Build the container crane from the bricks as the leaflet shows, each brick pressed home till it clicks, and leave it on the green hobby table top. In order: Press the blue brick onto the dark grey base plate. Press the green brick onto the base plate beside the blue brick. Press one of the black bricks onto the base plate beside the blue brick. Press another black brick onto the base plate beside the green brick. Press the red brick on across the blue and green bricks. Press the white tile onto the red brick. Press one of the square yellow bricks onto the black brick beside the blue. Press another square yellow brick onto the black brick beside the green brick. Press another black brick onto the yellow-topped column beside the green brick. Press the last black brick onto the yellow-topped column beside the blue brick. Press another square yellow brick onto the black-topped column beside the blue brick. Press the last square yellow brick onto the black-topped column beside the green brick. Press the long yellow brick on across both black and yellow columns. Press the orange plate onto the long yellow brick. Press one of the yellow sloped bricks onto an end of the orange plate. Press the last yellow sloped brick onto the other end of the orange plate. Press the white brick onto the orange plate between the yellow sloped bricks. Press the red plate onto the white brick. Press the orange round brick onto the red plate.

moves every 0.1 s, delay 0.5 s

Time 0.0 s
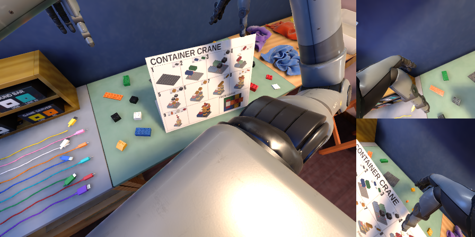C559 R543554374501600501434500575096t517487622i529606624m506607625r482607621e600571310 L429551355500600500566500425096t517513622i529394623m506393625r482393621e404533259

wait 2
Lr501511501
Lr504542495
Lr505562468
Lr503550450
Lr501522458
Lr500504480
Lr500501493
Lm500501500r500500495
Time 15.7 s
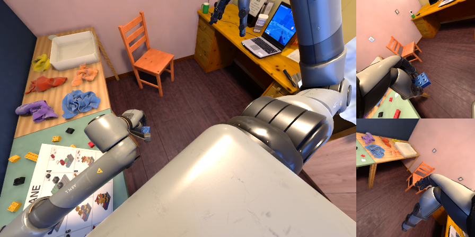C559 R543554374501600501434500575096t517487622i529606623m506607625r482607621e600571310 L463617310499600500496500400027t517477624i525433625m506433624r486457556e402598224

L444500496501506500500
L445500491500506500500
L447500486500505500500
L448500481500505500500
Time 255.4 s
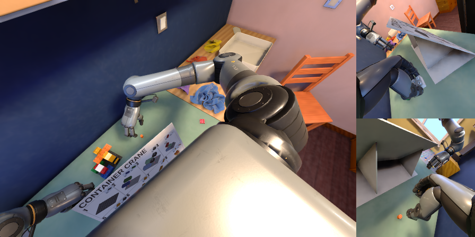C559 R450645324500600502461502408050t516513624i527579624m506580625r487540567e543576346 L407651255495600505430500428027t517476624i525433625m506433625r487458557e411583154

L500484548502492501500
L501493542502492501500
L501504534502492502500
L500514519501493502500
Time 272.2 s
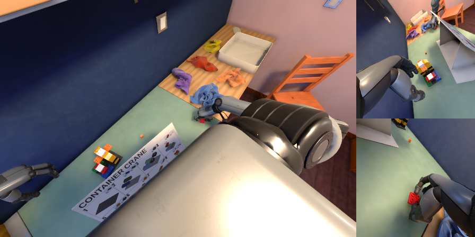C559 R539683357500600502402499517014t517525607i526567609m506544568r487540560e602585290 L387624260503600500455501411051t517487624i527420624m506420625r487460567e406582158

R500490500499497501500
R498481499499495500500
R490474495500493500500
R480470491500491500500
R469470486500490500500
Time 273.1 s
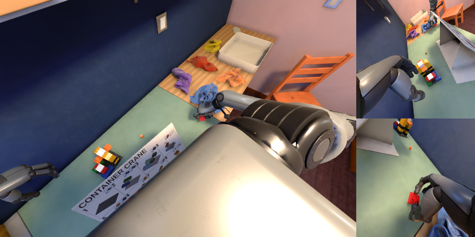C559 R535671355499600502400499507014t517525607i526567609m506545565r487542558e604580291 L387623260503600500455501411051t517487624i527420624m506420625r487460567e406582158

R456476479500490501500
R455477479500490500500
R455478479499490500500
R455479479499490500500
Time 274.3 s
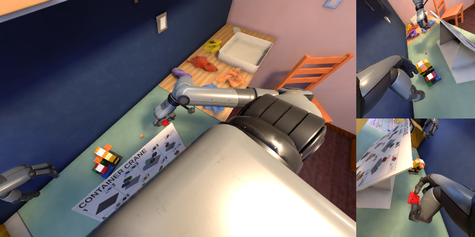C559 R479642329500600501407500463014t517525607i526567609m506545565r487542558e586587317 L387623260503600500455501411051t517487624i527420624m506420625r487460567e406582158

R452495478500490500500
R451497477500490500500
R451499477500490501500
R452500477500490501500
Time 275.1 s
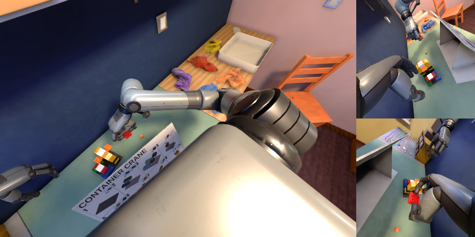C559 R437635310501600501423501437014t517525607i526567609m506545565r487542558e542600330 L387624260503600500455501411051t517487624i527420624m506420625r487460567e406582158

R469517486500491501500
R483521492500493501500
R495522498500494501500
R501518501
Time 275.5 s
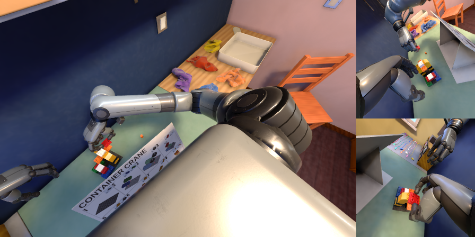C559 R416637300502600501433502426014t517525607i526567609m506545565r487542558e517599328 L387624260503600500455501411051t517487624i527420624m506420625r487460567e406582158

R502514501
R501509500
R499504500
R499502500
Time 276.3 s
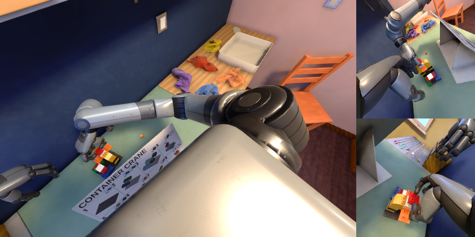C559 R407649297501600501443502418014t517525607i526567609m506545565r487542558e507599323 L387624260503600500455501411051t517487624i527420624m506420625r487460567e406582158

R500503502499499500500
R500507503
R499508502
R500506501
R500503500
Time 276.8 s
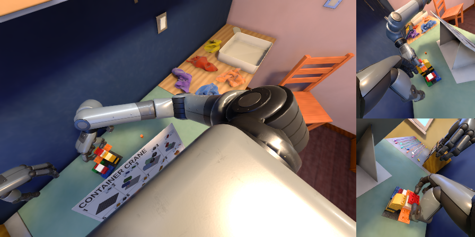C559 R407650297501600501443502418014t517525607i526567609m506545565r487542558e507599323 L387624260503600500455501411051t517487624i527420624m506420625r487460567e406582158

hold
hold
hold
R500505500t501505498i499491496m500500501r500500501
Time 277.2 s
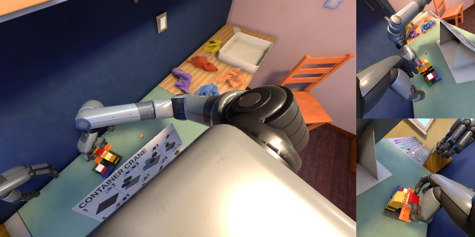C559 R407652297501600500444501417014t517525607i526567609m506545565r487542558e506599322 L387624260503600500455501411051t517487624i527420624m506420625r487460567e406582158

R500509500t502511497i499486494
R501512500t503515495i499483492m500500499r500500499
R501512500500500499500
R501513501t502515495m500500498
Rr500501499
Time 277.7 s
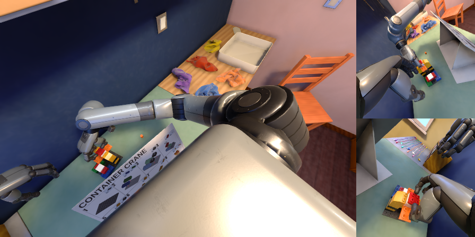C559 R407653297501600500444501417014t517525607i526567609m506545565r487542558e506599322 L387624260503600500455501411051t517487624i527420624m506420625r487460567e406582158

R500510500
R500506500
R501503500
R501501500 L498500500
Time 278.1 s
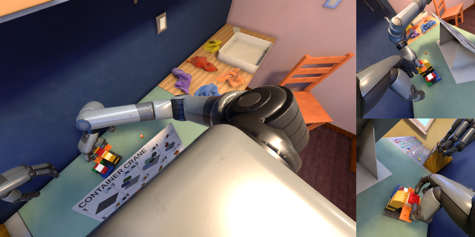C559 R406654298501600500444501417014t517525607i526567608m506545565r487542557e505599322 L386623260502600500455501411051t517487624i527420624m506420625r487460567e405582159

R501500500
R501501501 L501500500
R501501501
hold
hold
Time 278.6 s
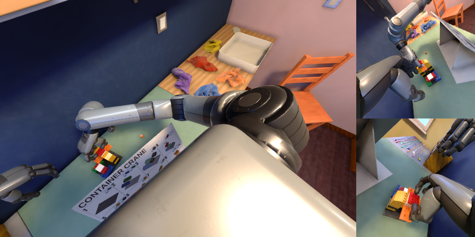C559 R407653297502600500444501417014t517525608i526566609m506545564r486543557e506599322 L387624260503600500455501411051t517487624i527420624m506420625r487460567e406582158

Rt502512496i499488494
R500500501t501504498i500496498
R500499501t500499500i500501500
R500498500t500498500i500501500
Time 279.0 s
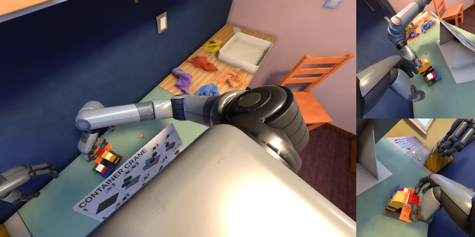C559 R407653297502600500444501417014t517525608i526566609m506545564r486543557e506599322 L387624260503600500455501411051t517487624i527420624m506420625r487460567e406582158

R500494500t500497500i500502500
R500490500t500495500i500506500m500499503r500499502
R500486500t500491501i501510500m500500506r500499505
R500484500t500489505i501512504m500500506r500499505
R500489500m500500506r500499505
Rm500499505r500499505
Rr500499504
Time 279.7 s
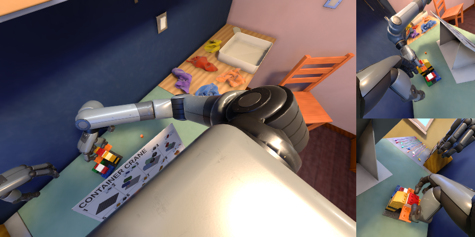C559 R407651298502600500444501417017t517522608i526568609m506545564r486543557e506599322 L387624260503600500455501411051t517487624i527420624m506420625r487460567e406582158

Rm500500502
Ri500501501
Rt500499502i500503504m500500505
Rt500492508i501511510m500505523
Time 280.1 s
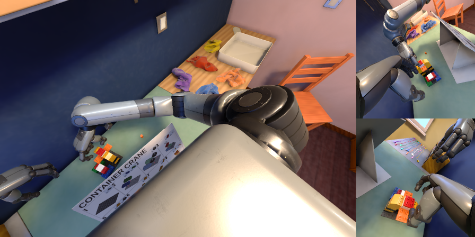C559 R407646298502600500444501417034t517511612i527581613m506544572r487541563e506598324 L387624260503600500455501411051t517487624i527420624m506420625r487460567e406582158

Rt500483510i502519510m500529543
Rt500481507i502519505m500552542r500500501
Rt501487501i501509500m500551524
Ri500504499m500535506
Rt500497499m500517500
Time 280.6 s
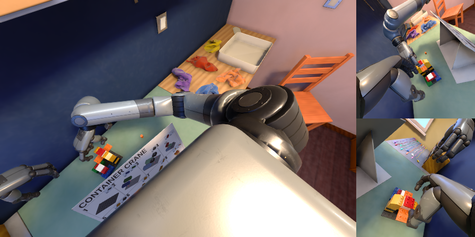C559 R407646298502600500444501417037t517510614i527584617m506543578r487541566e506598324 L387624260503600500455501411051t517487624i527420624m506420625r487460567e406582158

hold
hold
hold
hold
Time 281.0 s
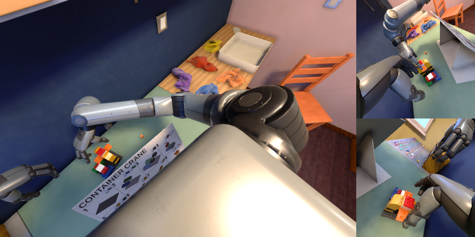C559 R407646298502600500444501417093t517490623i529603624m506595625r487541567e506598323 L387624260503600500455501411051t517487624i527420624m506420625r487460567e406582158

hold
R501491500500499500500t500508502i499494502m500498500
R503482501t500514502i499488502m500493500
R511480509500498501500t500517501i499485501m500489500
R521485518t500512500m500489500
R531492526500498500500t500510500i499492499m500488500
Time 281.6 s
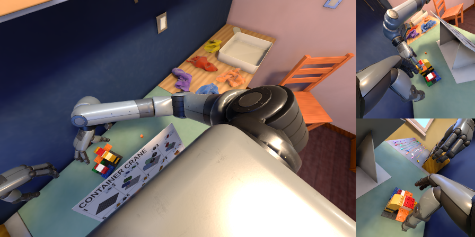C559 R407646298502600500444501417096t517487622i529606623m506607625r487541567e506598323 L387624260503600500455501411051t517487624i527420624m506420625r487460567e406582158

R537499531501497500500t500512500i499490500m500488500
R538509533500497500500t500509500i499489500m500488500
R537517531500498500500i499490500m500488500
R534524529501498500500t500503500i500495500m500495500
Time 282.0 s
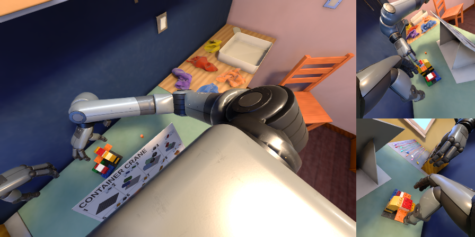C559 R410640300501600500446501416075t517503624i528592625m506598625r487541567e511597328 L387624260503600500455501411051t517487624i527420624m506420625r487460567e407582158

R531529526501498500500i500497500m500495500
R529533525500498500500t500503500m500497500
R527534523500498500500t500505499i500496499m500496499r500500499
R523534519501498500500t500501500i500499500m500499500r500499500
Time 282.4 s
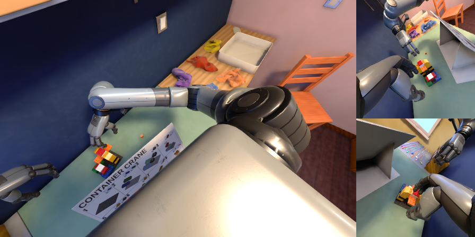C559 R425641313501600501449501414050t517515624i527580625m506583625r487541567e525597332 L387624260503600500455501411051t517487624i527420624m506420625r487460567e406582158

R517532514501498500500
R509528508501498500500
R503523503501498500500
R500518500
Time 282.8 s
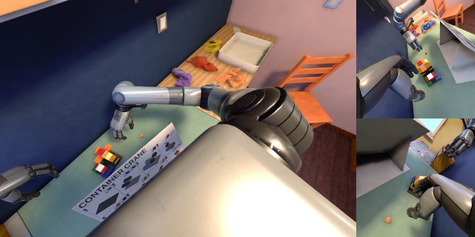C559 R439654324500600501451501413041t517518624i526575625m506576625r487541567e536599332 L387624260503600500455501411051t517487624i527420624m506420625r487460567e406582158

R500513499
R500509500
R500505500
hold
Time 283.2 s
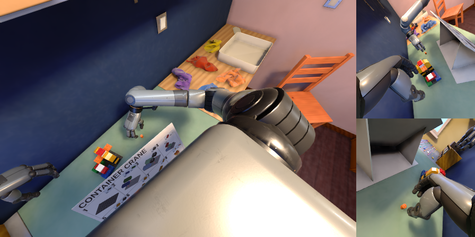C559 R445667330500600502454502411040t517518624i526575625m506576625r487540567e537601330 L387624260503600500455501411051t517487624i527420624m506420625r487460567e406582158

hold
hold
hold
hold
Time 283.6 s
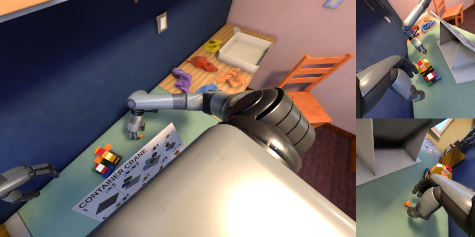C559 R445672330500600502455502411041t517518624i526575625m506576625r487540567e536602329 L387624260503600500455501411051t517487624i527420624m506420625r487460567e406582158

R500508499500500501500t500505500i499494500m500495500
R500516499
R500517499t500505500i499494500m500494500
R500513500t500505500i499494500m500494500
R500508500t500504500i499494500m500494500
R500504500t500505500i499494500m500494500
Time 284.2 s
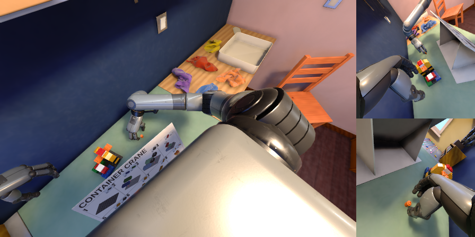C559 R445673330500600502455502411040t517518624i526575625m506575625r487540567e535602328 L387624260503600500455501411051t517487624i527420624m506420625r487460567e406582158

R500502500t500505500i499494500m500494500
Rt500505500i499494500m500494500
Rt500505500i499493500m500494500
Rt500505500i499493500m500494500
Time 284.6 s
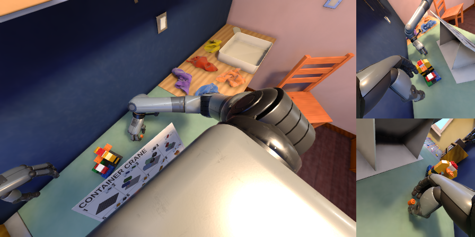C559 R445679329499600502455501411025t517525624i525566625m506567625r487540567e534604327 L387624260503600500455501411051t517487624i527420624m506420625r487460567e406582158

Rt500500499i500498499m500494499
Rt500500499m500494499
Rt501509498i499493498m500498499r500501499
R500499500t502515497i499491498m500498499r500500497
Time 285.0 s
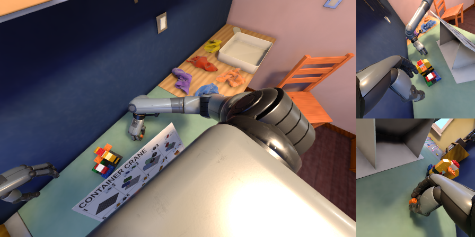C559 R445680329499600502455502411013t517530624i525559625m506560625r487540567e533604327 L387624260503600500455501411051t517487624i527420624m506420625r487460567e406582158

R500496500t502516496m500498498
R500493500i499491497m500496498r500500497
R500490500t502513496i499490496r500500497
R500488499r500500497
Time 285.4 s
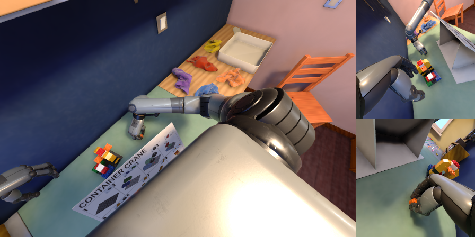C559 R445680329499600502455502411009t516529624i524557625m506554625r487540567e533604327 L387624260503600500455501411051t517487624i527420624m506420625r487460567e406582158

R501492500m500496498r500500497
R501497500
Rr500501497
hold
